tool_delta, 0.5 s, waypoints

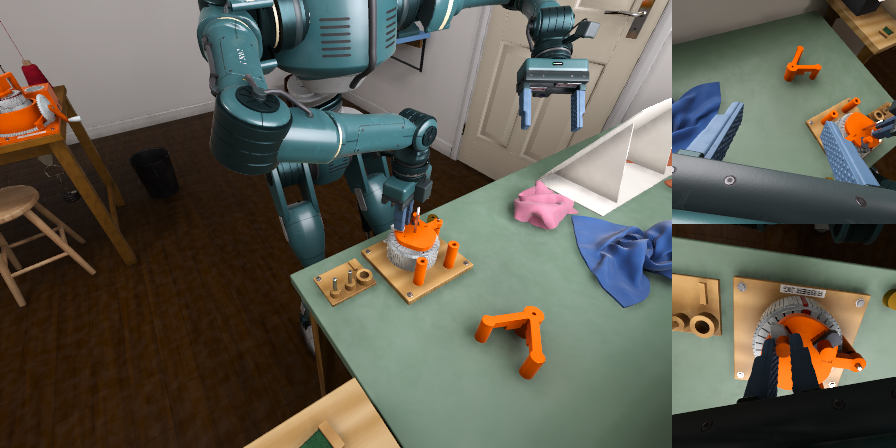R 126 467 544, 0 100 0, 62 0 78, 13. L 400 284 607, -12 64 -76, -99 -1 15, 79. Base. Camera 570, -2 65 76, 100 3 0

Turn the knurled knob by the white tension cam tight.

R499500500499500630495 L500500500500500500500 B500500500
